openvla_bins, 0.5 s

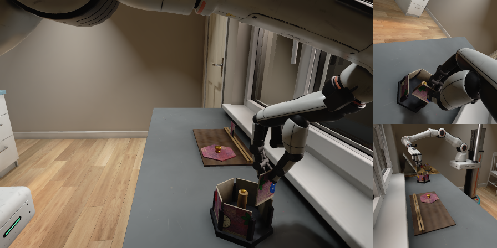R 177 102 480, -5 92 38, -56 -35 76, 0, tips 21 56 176, 33 75 178, 9 76 177, -14 61 80, -31 59 72. Base. Camera 1145, 2 -95 -32

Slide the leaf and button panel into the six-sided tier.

128 137 131 129 130 128 0 128 128 128 128 128 128 128 128 128 128 128 128 128 128 128 128 128 128
